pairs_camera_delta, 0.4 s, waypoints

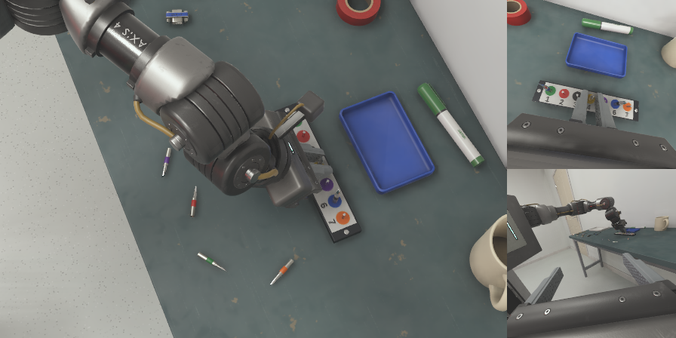R -294 486 730, 17 -89 42, 98 17 -5, 110. L 84 -7 1057, 54 5 84, 40 86 -31, 15. Camera 1012, 3 -36 -93

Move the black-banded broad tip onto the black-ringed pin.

R: position x=+0 y=+0 z=+0 | L: position x=-6 y=-1 z=-8 rotation rx=-0.1 ry=+0.0 rz=+0.0 grip=+1
